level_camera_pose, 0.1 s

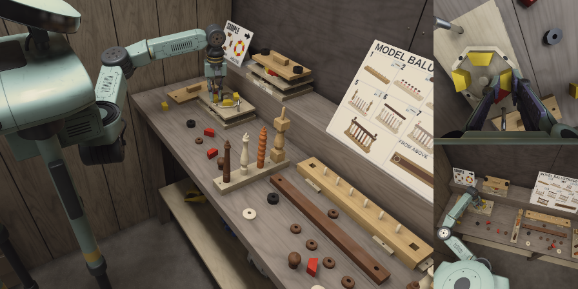R -7 681 1213, 0 100 0, -99 0 -14, 20. Base. Camera 763, 0 61 79, 100 0 0
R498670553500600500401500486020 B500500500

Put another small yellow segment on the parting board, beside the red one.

R498670553500600500401500486030
